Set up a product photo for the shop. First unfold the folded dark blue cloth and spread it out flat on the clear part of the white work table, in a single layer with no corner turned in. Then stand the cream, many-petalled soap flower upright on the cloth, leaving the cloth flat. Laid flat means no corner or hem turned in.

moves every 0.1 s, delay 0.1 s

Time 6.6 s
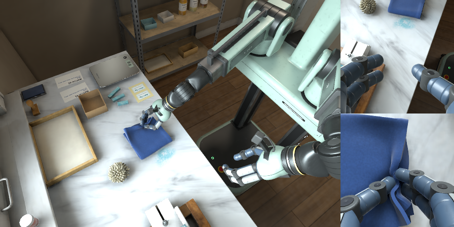C555 R477693372437577493451468581001t500489646i512506648m488510649e533640392 L545635304447581527562515577036t500527646i512475647m488475647e591593307

R502489496t500521489i500482491m500478490
R502481495t500528483i500477487m500473486
R503475495
R503475495
R502480496
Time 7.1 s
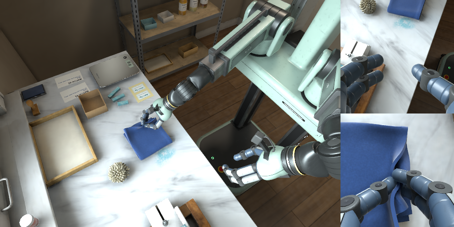C555 R477689371437577493451467581000t500491645i512502646m488508648e534636391 L545635304447581527562515577036t500527646i512475647m488475647e591593307

R501487498i500481489
hold
hold
hold
hold
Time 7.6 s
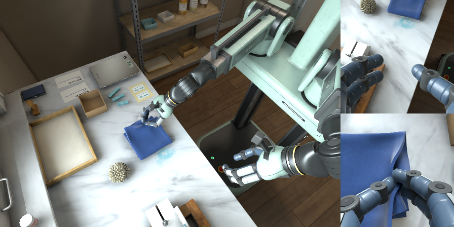C555 R478683370437577493451467581000t500491645i512501646m488508648e535632391 L545635304447581527562515577036t500527646i512475647m488475647e591593307

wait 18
R503494495500499500500
R506487489500498500500
R513476479500496499500
R519468470500493498500
R525467460500491498500
R529472453500489498500
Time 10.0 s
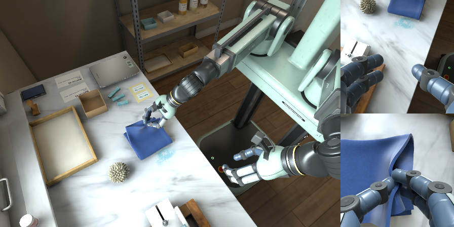C555 R482676364438578491447468579000t500491645i512501646m488508648e537627387 L544635304447581527562515577036t500527646i512475647m488475647e591593307

R532484447500488498500
R533496445500487497500
R533513447500488497500
R530527451500488497500
R528537455500489498500
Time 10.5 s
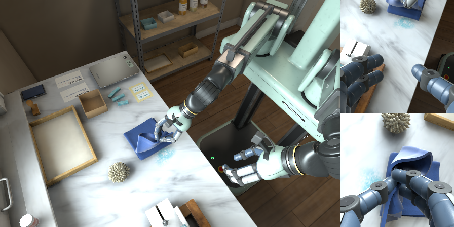C555 R495671342443580481434469568000t500491645i512501646m488508647e544621374 L545635304447581527562515577036t500527646i512475647m488475647e591593307

R526540459500490498500
R523538464499492498500
R519533470499493498500
R514527477499494498500
R511520483500495499500t500526484i500482489
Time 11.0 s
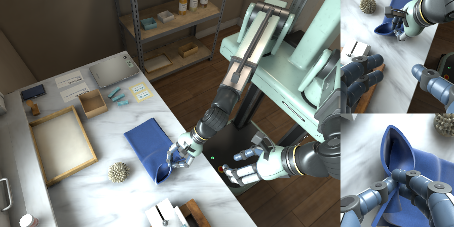C555 R506687324448582474425471559000t500491645i512501646m488507647e549634362 L545635304447581527562515577036t500527646i512475647m488475647e591593307

R506512490t500517490i500492494m500486492
R503505495t500497498i500510499m500504498
Rt500483500i500520500m500517499
Rt500481501i500523501m500519500
Rt500481501i500520501m500519500
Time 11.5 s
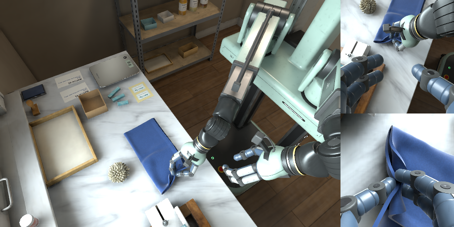C555 R508692319450582472422472556005t500487644i512508645m488512646e550638359 L545635304447581527562515577036t500527646i512475647m488475647e591593307

Rt500492500i500510501m500508500
Rt500499500m500502500
hold
R499498499
R499498498m500499500
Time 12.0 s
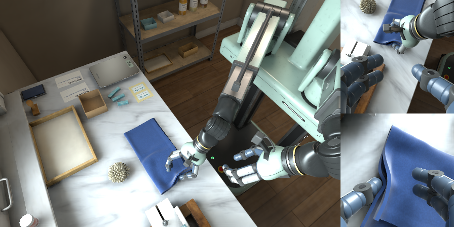C555 R508692319450582472422472556037t500472645i512526647m488527646e550638359 L545635304447581527562515577036t500527646i512475647m488475647e591593307

R499497496
R499496494
R499494492
R499493491
R499494493
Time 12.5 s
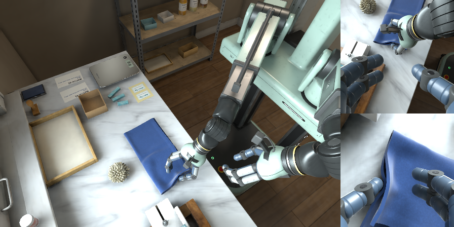C555 R508691317450582472422472556036t500473645i512526647m488526646e550637357 L545635304447581527562515577036t500527646i512475647m488475647e591593307

hold
hold
hold
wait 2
R496494502t500495500i500505500m500505500
R492487503t500483500i500517500m500517500
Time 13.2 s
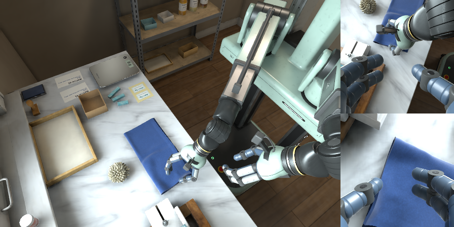C555 R508690316450582472422472556036t500473645i512526647m488526646e550636355 L545635304447581527562515577036t500527646i512475647m488475647e591593307

R486477505t500472500i500528500m500528500
R480471506m500524500
R472471506498501499500
R465476506497503498500
R458485506496505497500
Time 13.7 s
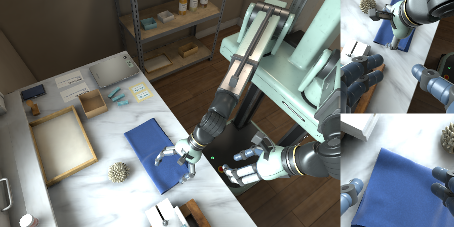C555 R502681317450582471422472556090t500446646i512553647m488553647e544629356 L545635304447581527562515577036t500527646i512475647m488475647e591593307

R454493506495506497500
R451500506494507497500
R451503506494507497500
R450503506494507496500
R451503506494507496500
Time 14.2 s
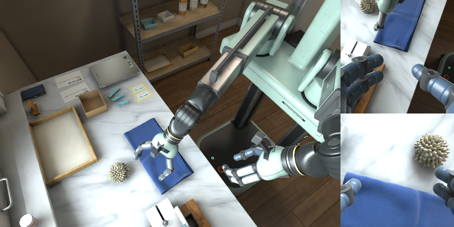C555 R485678319452582470425479563093t500444645i512554647m488555646e527627358 L545635304447581527562515577036t500527646i512475647m488475647e591593307

R452503506493507496500
R454503506494507497500
R462502505495506498500
R471501504496504498500
R484501502
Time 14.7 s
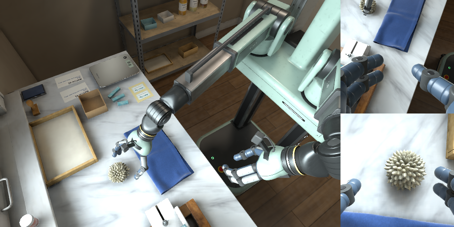C555 R463680322453582467432490573093t500444645i512555647m488555646e509628360 L544635304447581527562515577036t500527646i512475647m488475647e591593307

hold
hold
hold
R499504499
R498510498
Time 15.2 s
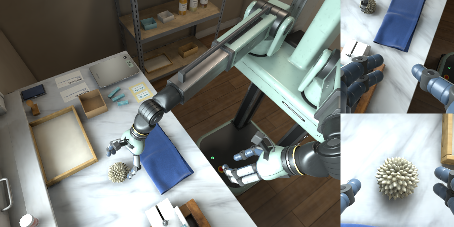C555 R459680322453582466433493574093t500444645i512555647m488555646e505629360 L544635304447581527562515577036t500527646i512475647m488475647e591593307

R496518497
R494522496
R494525496
R494526497
R494523497
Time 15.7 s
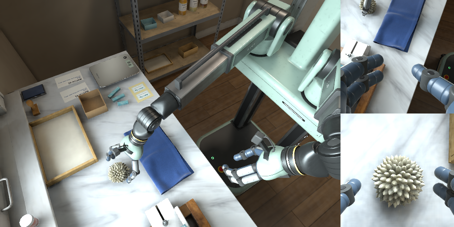C555 R457689321453582466433492574093t500444645i512555647m488555646e503635359 L544635304447581527562515577036t500527646i512475647m488475647e591593307

R495519498
R497511498
hold
hold
hold
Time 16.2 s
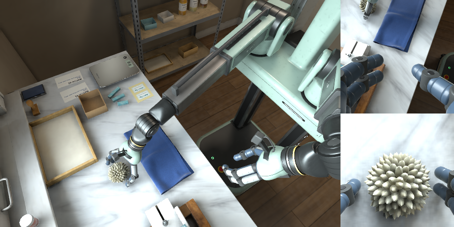C555 R455695320453582466433492574093t500444645i512555647m488555646e502641358 L544635304447581527562515577036t500527646i512475647m488475647e591593307

hold
Rt500513500i500488500m500488500
hold
Ri500488500m500488500
Rt500505500i500488500m500488500
Ri500488500m500488500
Rt500493500i500500499m500499500
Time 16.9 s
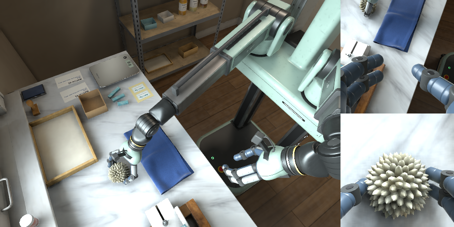C555 R455695320453582466433492574068t500456645i512541647m488542647e502641358 L544635304447581527562515577036t500527646i512475647m488475647e591593307

Rt500499500i500500499m500499500
Rt500508500i500498500m500497500
Rt500515499i500488499m500488498
hold
Rt500513498i500487498m500486498
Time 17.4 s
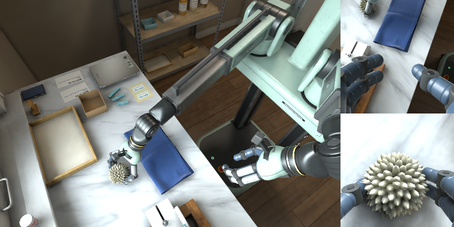C555 R455695320453582466433492574065t500456646i512538646m488539647e502641358 L544635304447581527562515577036t500527646i512475647m488475647e591593307

hold
hold
R500493500
R500485500
R500474501
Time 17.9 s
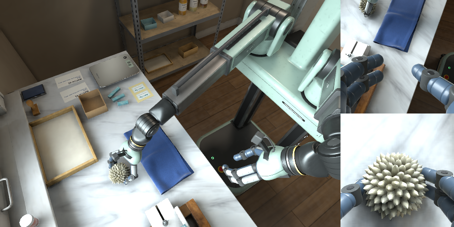C555 R455694320453582466433492574064t500455645i512536646m488537646e502641358 L544635304447581527562515577036t500527646i512475647m488475647e591593307

R500466501
R500466501
R500473500
R500483500
hold
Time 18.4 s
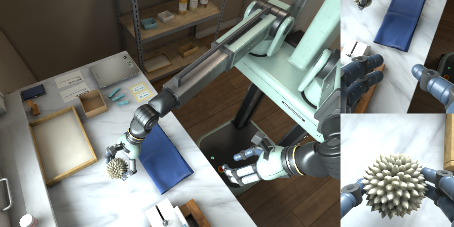C555 R455683320453582466433492574064t500455645i512536646m488537646e502631358 L544635304447581527562515577036t500527646i512475647m488475647e591593307

R500496500
hold
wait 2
R499495507 L496503505
R497489514 L491508511
R494480527 L482515521
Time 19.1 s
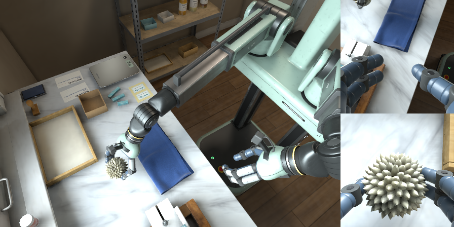C555 R455681320453582466433492574064t500455645i512536646m488537646e502629358 L544635305447581527562515577036t500527646i512475647m488475647e591593308

R492474539500501500500 L475522530
R490471550500502500500 L468527538
R488471556500504500500 L465530543
R487477560500507500500 L463531544
R487484562500510500500 L463532545
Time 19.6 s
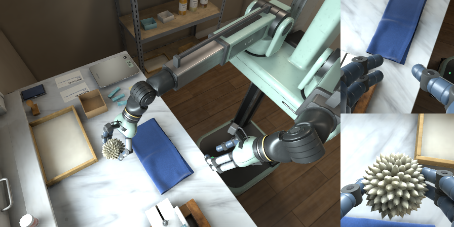C555 R452673334453582467434493575064t500455645i512536646m488537646e500621372 L535644315448581527562515577036t500527646i512475647m488475647e583601318

R487490564500512500500 L463533545
R487493565501513500500 L462533545500500500500
R486493565501513500500 L462533544
R486493565501514500500 L463532544
R487494562500513500500 L463532544
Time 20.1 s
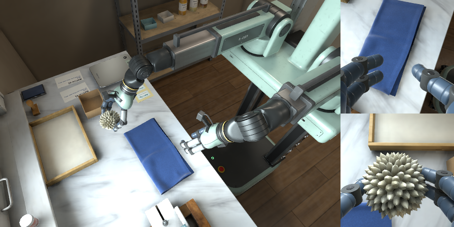C555 R446667364448582475448492585064t500455645i512536646m488537646e499617391 L517659336448581527562515577036t500527646i512474647m488474647e570612333

R489495557500512500500 L463533544
R491496546500510500500 L464535543
R493497533501508500500 L466537541
R496497519 L469539537
R499498508 L473539531
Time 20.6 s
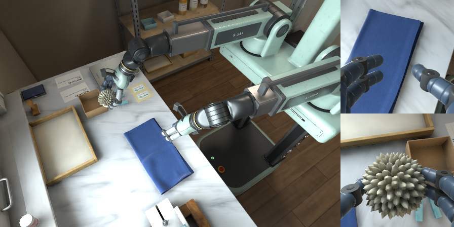C555 R441665386445582484462493592064t500455645i512536646m488537646e498616406 L502674354448581527562515577036t500527646i512474647m488474647e557623347

L480533523
L486524516
L493513509
hold
hold
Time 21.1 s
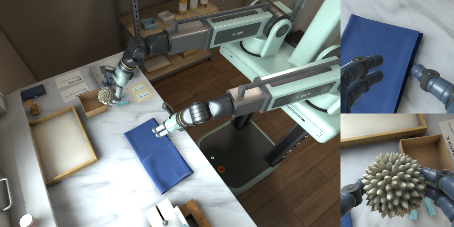C555 R441665388445582485464492593064t500455645i512536646m488537646e498616407 L493687364448581527562515577036t500527646i512474647m488474647e549634354

hold
hold
L500499500
hold
L500498500
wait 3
L501504500
